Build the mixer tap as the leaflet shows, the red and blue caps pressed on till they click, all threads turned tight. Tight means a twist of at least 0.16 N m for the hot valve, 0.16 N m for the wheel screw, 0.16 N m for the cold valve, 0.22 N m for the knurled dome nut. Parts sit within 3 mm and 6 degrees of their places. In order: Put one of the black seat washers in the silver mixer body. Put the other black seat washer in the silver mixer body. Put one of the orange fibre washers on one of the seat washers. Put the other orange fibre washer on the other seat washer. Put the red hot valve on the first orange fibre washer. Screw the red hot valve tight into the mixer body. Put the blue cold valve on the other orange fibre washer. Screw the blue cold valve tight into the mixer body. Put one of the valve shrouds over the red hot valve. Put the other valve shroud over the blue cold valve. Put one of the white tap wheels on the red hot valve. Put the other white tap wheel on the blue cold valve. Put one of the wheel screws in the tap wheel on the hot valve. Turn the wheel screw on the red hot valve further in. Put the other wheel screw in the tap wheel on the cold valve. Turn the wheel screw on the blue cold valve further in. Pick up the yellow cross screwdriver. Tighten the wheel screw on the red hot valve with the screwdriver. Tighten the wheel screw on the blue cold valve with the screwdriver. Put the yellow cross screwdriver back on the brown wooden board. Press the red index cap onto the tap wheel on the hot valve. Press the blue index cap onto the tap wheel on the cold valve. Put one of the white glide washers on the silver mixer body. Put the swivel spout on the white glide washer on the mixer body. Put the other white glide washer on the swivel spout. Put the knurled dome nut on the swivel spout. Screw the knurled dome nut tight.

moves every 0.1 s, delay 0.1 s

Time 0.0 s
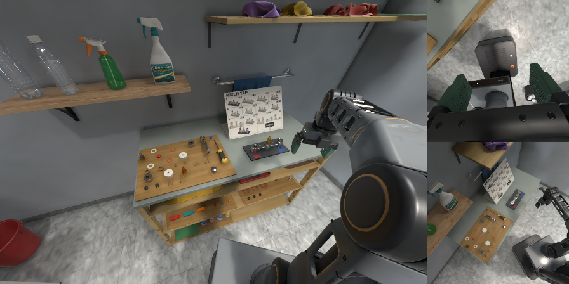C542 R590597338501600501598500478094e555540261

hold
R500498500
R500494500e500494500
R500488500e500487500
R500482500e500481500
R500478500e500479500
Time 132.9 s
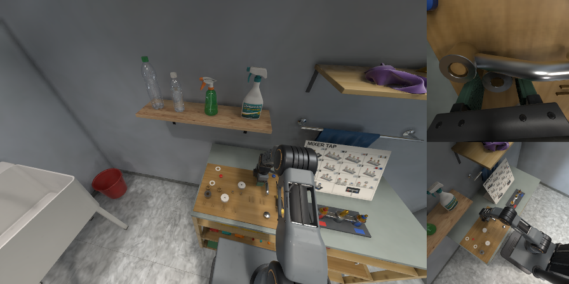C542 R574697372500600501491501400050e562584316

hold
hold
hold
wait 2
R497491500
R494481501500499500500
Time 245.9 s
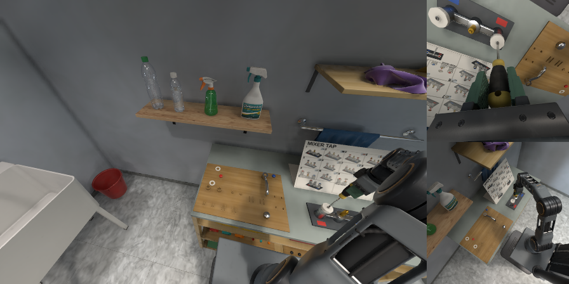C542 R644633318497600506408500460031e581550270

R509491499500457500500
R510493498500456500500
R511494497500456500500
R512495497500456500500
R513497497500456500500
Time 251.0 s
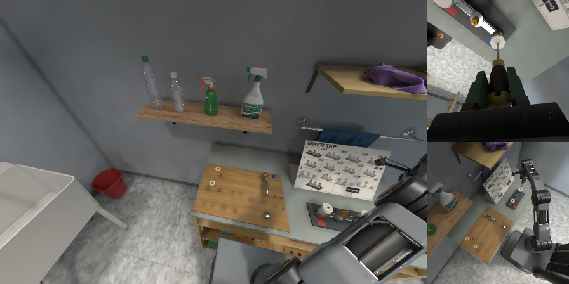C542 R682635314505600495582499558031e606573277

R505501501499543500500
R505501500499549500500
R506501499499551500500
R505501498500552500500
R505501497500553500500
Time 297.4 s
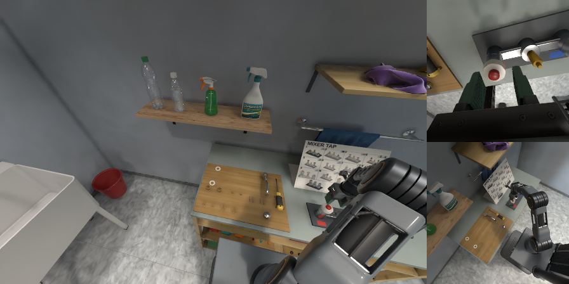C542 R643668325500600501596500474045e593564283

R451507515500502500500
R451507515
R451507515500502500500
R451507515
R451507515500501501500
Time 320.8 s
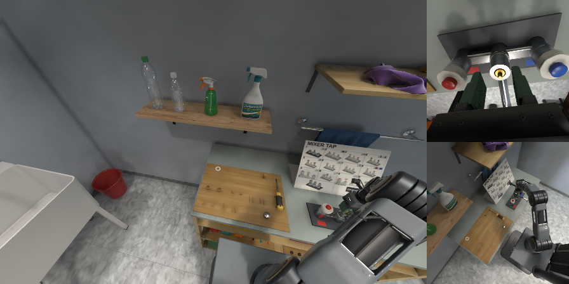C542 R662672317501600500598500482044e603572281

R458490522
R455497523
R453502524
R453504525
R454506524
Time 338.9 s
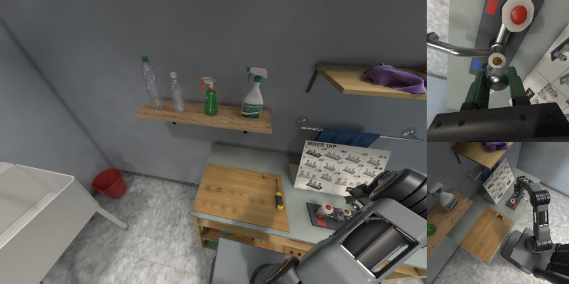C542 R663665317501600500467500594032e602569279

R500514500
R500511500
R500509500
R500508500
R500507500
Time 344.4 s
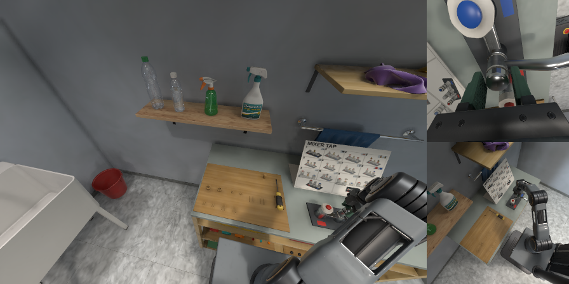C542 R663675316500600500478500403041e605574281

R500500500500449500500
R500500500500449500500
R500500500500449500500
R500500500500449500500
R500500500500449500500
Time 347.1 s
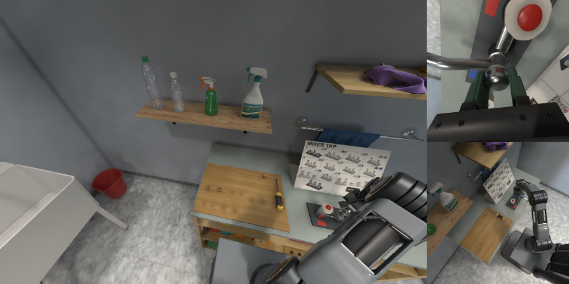C542 R663675316501600500466500594033e605574281

R500500500500551500500
R500500500500551500500
R500500500500552500500
R500500500500552500500
R500500500500551500500
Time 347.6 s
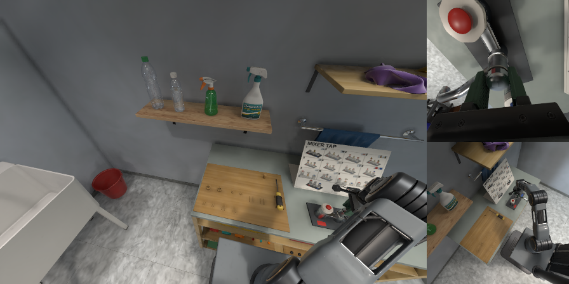C542 R663675316500600500553500585033e605575281

R500500500500551500500
R500500500500552500500
R500500500500552500500
R500500500500552500500
R500500500500552500500
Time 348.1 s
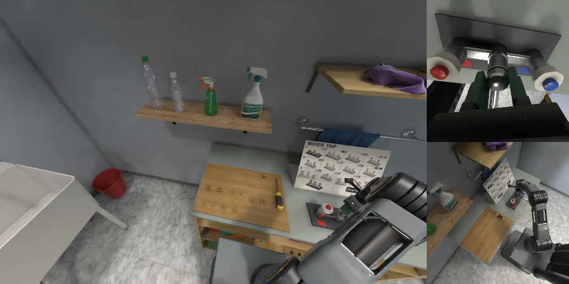C542 R663675316500600500600500503033e605575281

R500500500500551500500
R500500500500551500500
R500500500500552500500
R500500500500552500500
R500500500500552500500
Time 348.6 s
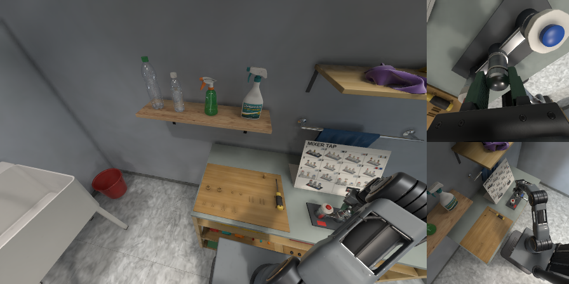C542 R663675316501600501558500419033e605574281

R500500500500551500500
R500500500500551501500
R500500500500552501500
R500500500499552500500
R500500500499552500500
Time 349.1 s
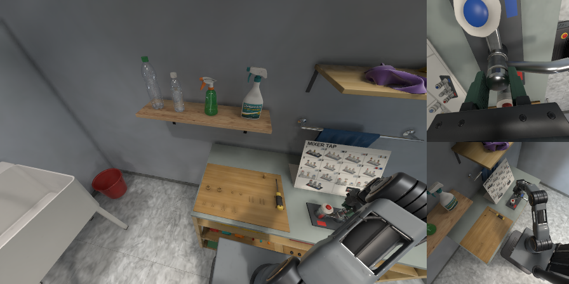C542 R663675316500600501465501406033e605575281

R500500500500552500500
R500500500500552500500
R500500500500551501500
R500500500500551501500
R500500500499552501500
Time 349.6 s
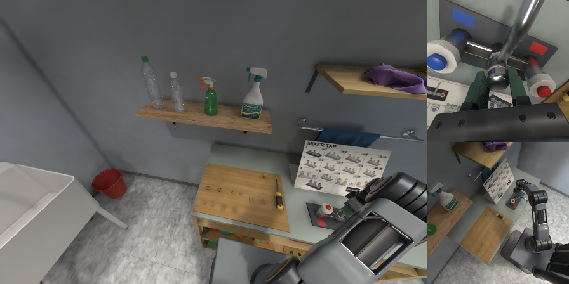C542 R663675316501600501403501476033e605575281

R500500500499552501500
R500501500500552500500
R500501500500548500510
R500500500500530500508
hold
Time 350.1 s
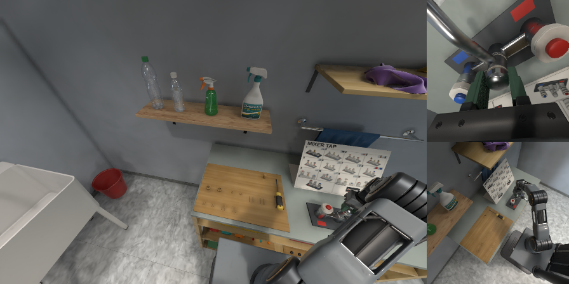C542 R663675316501600500425500566033e605575281

hold
R500500500500496500500
R500500500500478500500
R500500500500459500500
R500500500500451500500
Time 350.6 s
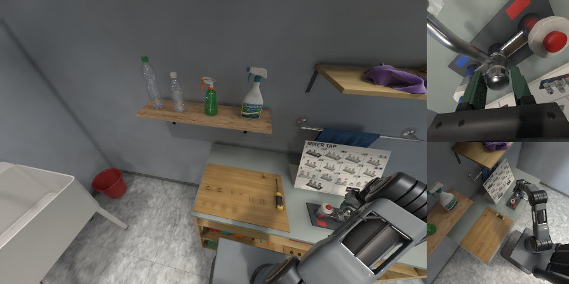C542 R663675316501600500422500562041e605575281

R500500500500449501500
R500500500500449501500
R500500500501449500500
R500500500501449500500
R500500500500449500500
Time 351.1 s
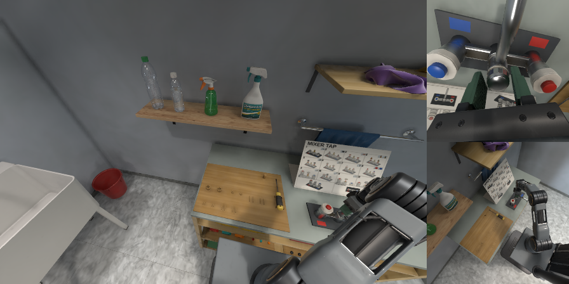C542 R663676316500600500404500472041e605575281

R500500500500449500500
R500500500500449500500
R500500500500449500500
R500500500500448500500
R500500500501449500500
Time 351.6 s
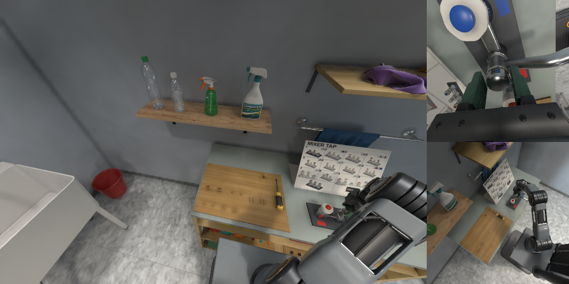C542 R663676316500600500459500409041e605575281

R500500500501449500500
R500500500500449500500
R500500500500449500500
R500500500500449500500
R500500500500449500500
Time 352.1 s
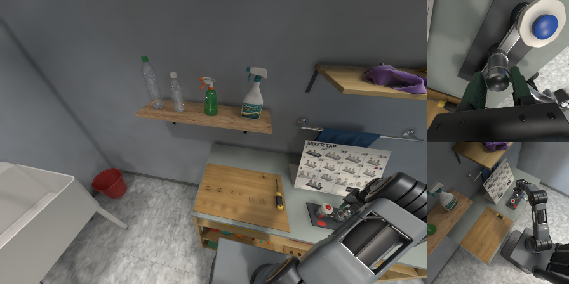C542 R663676316500600501560500420041e605575281

R500500500500449500500
R500500500500449500500
R500500500500449500500
R500500500500448500500
R500500500501449500500
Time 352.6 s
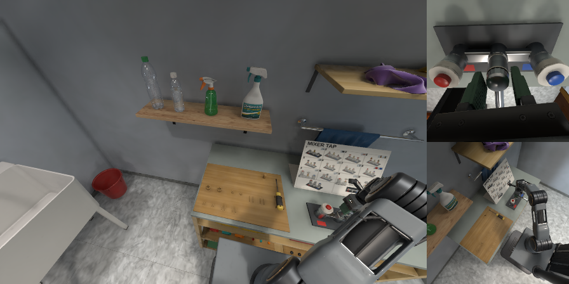C542 R663676316500600500600500495041e605575281

R500500500501449500500
R500499500500449500500
R500499500500449500500
R500500500500449500500
R500500500501449500500
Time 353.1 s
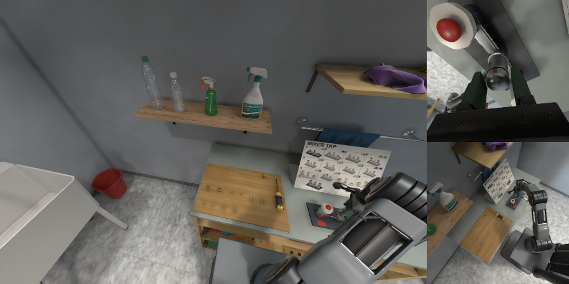C542 R663675316500600500552500585041e605575281

R500500500501449500500
R500500500500452499482
R500500500500467499500
R500500500500484500500
hold
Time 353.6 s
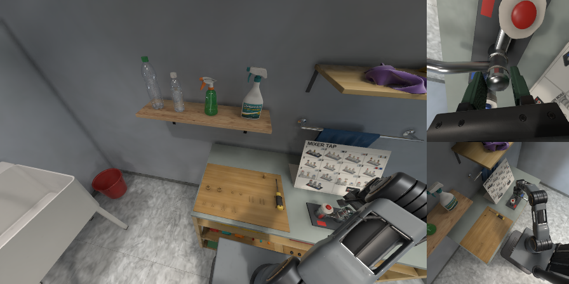C542 R663676317501600500470500595035e605575281

hold
hold
hold
R500500500500522500500
R500500500500543500500
R500500500500551500500
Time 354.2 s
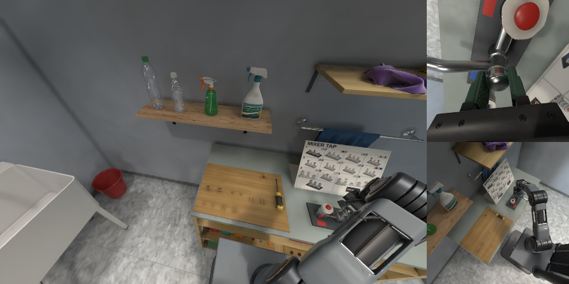C542 R663676316501600500479500598032e605575281

R500500500500552500500
R500500500500551500500
R500500500500552500500
R500500500500552500500
R500500500500551500500
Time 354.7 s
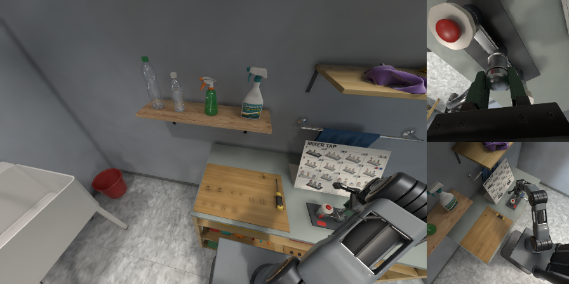C542 R663676316501600500561499579032e605575281

R500500500500552500500
R500500500500552500500
R500500500500551500500
R500500500500552500500
R500500500500552501500
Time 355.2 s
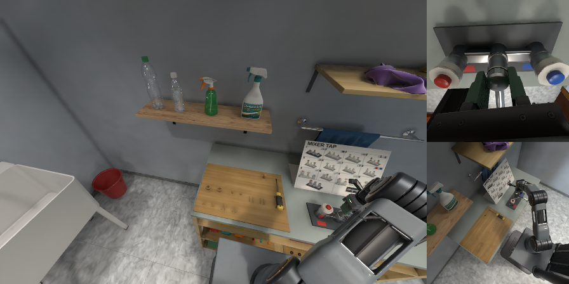C542 R663676316501600500599499484032e605575281

R500500500500551501500
R500500500500551500500
R500500500500552500500
R500500500500552500500
R500500500500552500500
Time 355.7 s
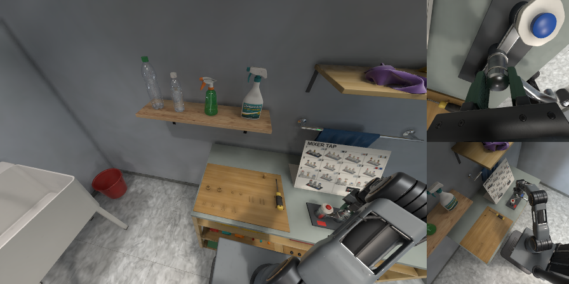C542 R663676316501600500542500409032e605575281

R500500500500552500500
R500500500500552500500
R500500500500552500500
R500500500500551500500
R500500500500551500500
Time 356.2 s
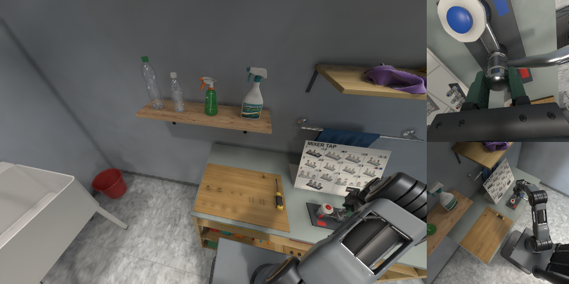C542 R663676316501600500447501415032e605575281

R500500500500552500500
R500500500500552500500
R500500500500551500500
R500500500500551500500
R500500500500552500500
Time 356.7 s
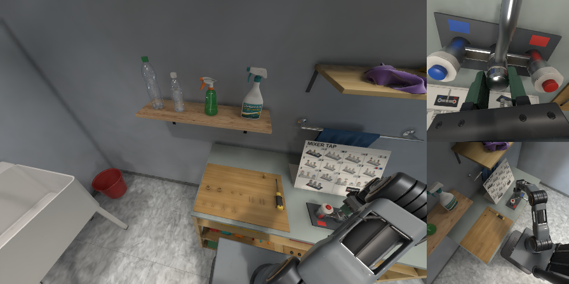C542 R663676316501600500400501496032e605575281

R500500500500552500500
R500500500500548501510
R500500500500530501509
R500500500500511500500
hold
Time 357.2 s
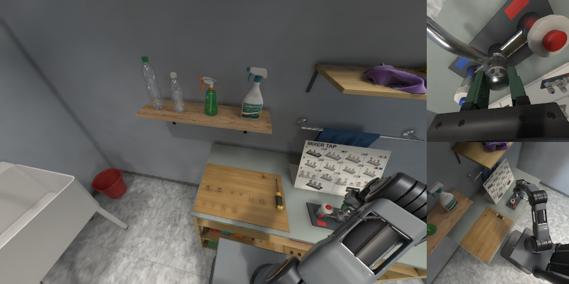C542 R663676316500600500430500571032e605575281

hold
hold
R500500500500496500500
R500500500500478500500
R500500500500459500500
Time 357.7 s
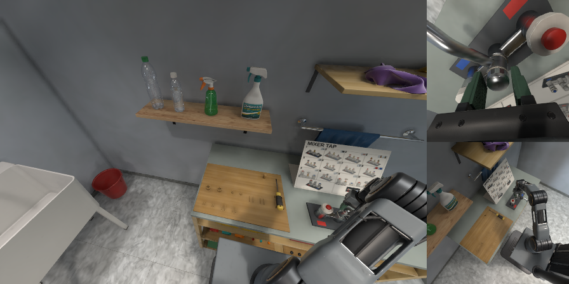C542 R663676316500600500431500572041e605575281

R500500500500451500500
R500500500500449500500
R500500500500448500500
R500500500500449500500
R500500500500449500500
